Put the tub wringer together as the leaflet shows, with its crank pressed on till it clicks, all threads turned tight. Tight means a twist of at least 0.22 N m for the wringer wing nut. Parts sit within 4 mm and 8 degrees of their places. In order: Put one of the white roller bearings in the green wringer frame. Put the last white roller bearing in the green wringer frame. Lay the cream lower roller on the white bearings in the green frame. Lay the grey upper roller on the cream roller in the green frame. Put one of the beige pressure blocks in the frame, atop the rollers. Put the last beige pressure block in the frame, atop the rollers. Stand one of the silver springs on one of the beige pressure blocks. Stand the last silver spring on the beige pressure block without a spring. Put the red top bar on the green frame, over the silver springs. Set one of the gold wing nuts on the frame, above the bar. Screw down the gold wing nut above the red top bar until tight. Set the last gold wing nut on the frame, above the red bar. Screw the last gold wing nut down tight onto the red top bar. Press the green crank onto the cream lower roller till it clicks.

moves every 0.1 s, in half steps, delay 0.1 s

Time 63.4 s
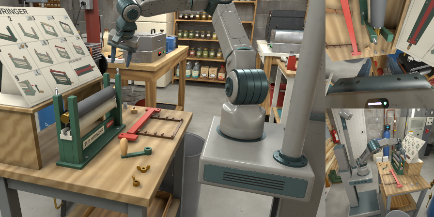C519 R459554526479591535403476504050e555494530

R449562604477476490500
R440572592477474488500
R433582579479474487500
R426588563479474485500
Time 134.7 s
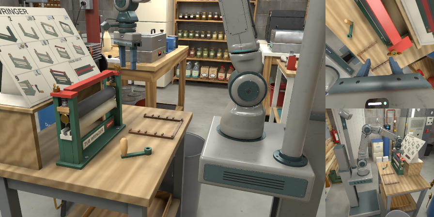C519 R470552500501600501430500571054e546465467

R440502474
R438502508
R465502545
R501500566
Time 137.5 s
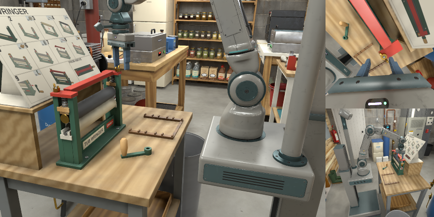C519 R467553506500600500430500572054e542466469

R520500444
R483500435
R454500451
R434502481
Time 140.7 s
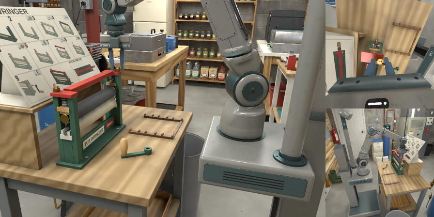C519 R459555506501600500600499495026e531470462

R500500500500528500500
R500500498500522502500
R500500498500516500500
R500500500500498500500
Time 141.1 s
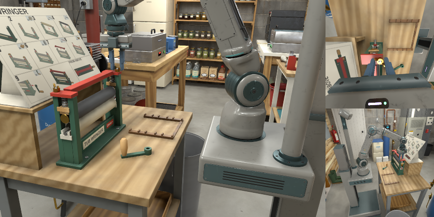C519 R459555506500600501598500480027e530470461

hold
hold
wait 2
R500476500500490500520
R500452500502472500500
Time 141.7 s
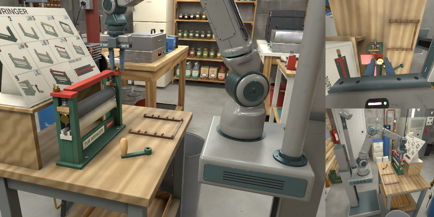C519 R459555506501600500599499483026e531470461

R502440496504440502500
R507452489506412502500
R520482469508398501500
R534514447508394503500
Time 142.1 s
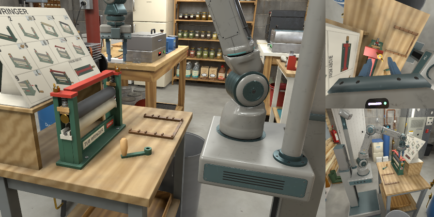C519 R460545505499600504596500529046e539467462

R545542427506392504500
R550558418504392506500
R552564412504394506500
R554564410503394508500
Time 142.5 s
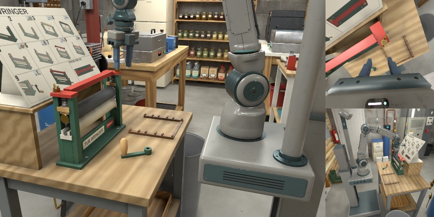C519 R469554490492600504549500587046e553463462

R554564410501394508500
R554564410500394506500
R554564410498392506500
R552566412496392506500
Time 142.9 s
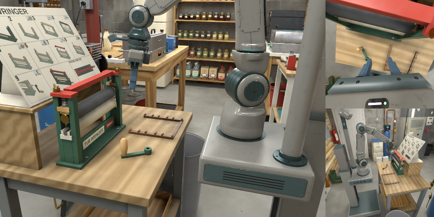C519 R480567471486599497477500597046e562461462

R547570425494394506500
R540574437494396504500
R529570454494396504500
R522562468494396504500
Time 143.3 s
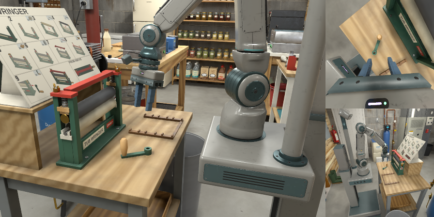C519 R489581456489598484418500557046e556462460

R517558481492396503500
R513560487492398501500
R507554491494412500500e421524493
R506542498496432500500
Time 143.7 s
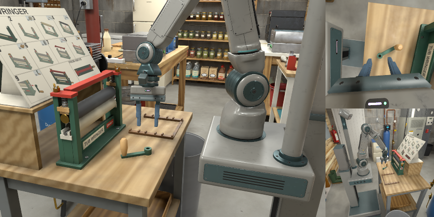C519 R492592453501597476400500497046e544465459

R504522500498462500500
R502508500498486500500
R500500500
R500500500500500500500
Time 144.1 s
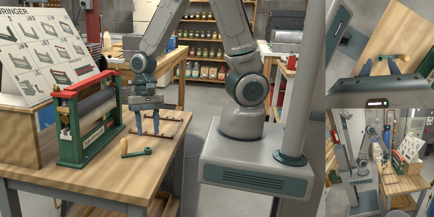C519 R492598452509597475406500466046e536468459

R498502502
R500518502
R500536500
R498552500
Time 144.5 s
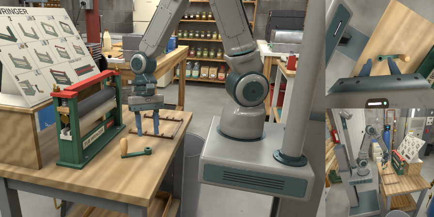C519 R492600452509597476406500466046e532469459

R498558500
R500554500
R500546500
R500528500
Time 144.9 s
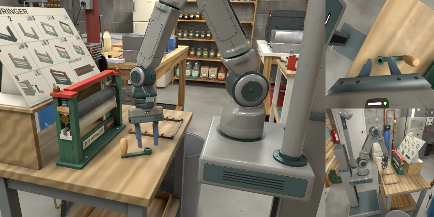C519 R492611452509597476406500466046e522475461

hold
R500502500500500500460
R500502500500500500460
R500502500502500500469
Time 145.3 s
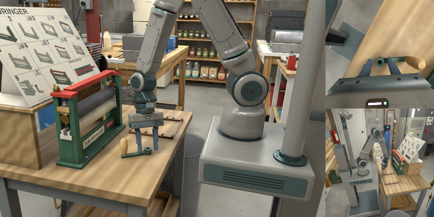C519 R492613452509597475406500466025e521475461

hold
R500502500500500500500
hold
hold
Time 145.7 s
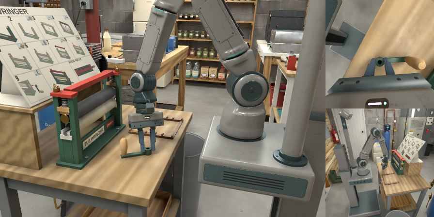C519 R492613452509597476406500466025e521475461

R500476500504508496500
R504450504505518488500
R513422515506534476500
R524412532506548466500
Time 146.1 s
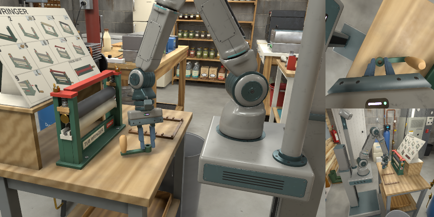C519 R492609452511597477404504471025e525473459

R542422557503564454500
R556440578498576444500e500500522
R551458601490584439500e461520539
R534466612482584441500e432536559
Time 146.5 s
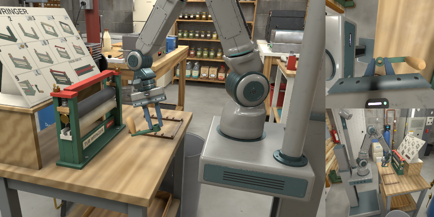C519 R501592465531589467410538519025e529471462

R504476612474582446500e409558581
R473484606467578452500e402576595
R443492600461578459500
R423494600455580463500
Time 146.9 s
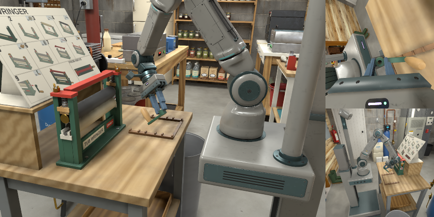C519 R502588484533570437445569547025e515480474

R411498598452578471500
R401500599450574479500e492598649
R397500599451572487500e535584660
R395498604449572494500e563576656
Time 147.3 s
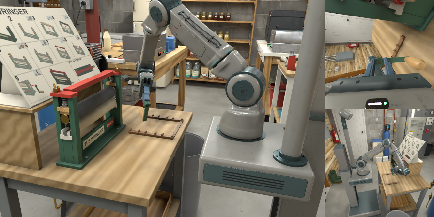C519 R485588505503539408488591539025e505501501

R399498599452568499500e572574635
R406498587456562503500e570568607
R425496547470546504500e555542568
R446496506482528503500e534516534
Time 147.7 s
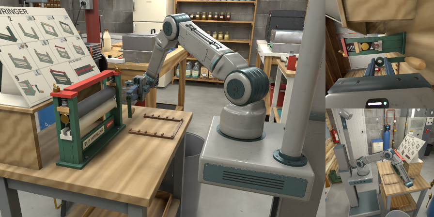C519 R465588525461508408501600508025e518517529

R469496486492512501500e515500511
hold
R498498498500502500500
R500498496
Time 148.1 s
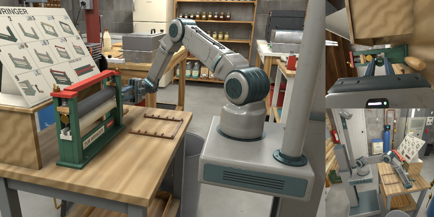C519 R458588526449500414500600500025e522519533

hold
hold
R498498494
R497498490502498500500
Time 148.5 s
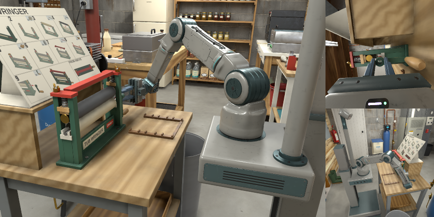C519 R458588526449500414500600500025e522519533

R495498488
R495498488
R495498488
R497498488
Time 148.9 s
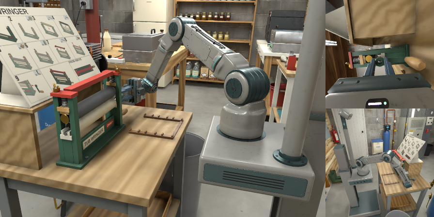C519 R457587523450501414500600501025e522517532

R497500488
R497500488
R497500488
R497498486
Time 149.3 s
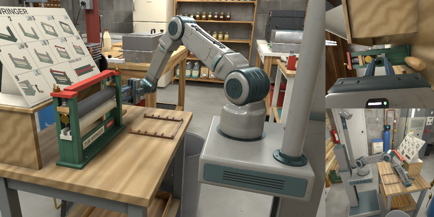C519 R457588521449501414500600501025e521517531

R495498484
R497500488
R497500488
R497498488
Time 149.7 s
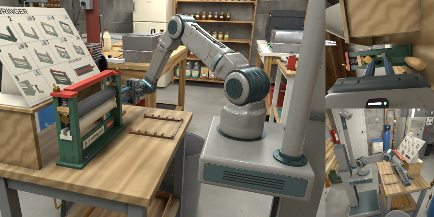C519 R456588518450501414500600501025e521516531

R497498488
R497498488
R495500486
R495498484
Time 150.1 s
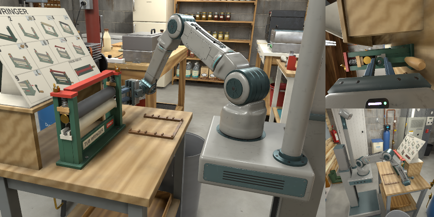C519 R456588517449501414500600501025e520515530

R495498482
R495498486500498500500
R495498486
hold
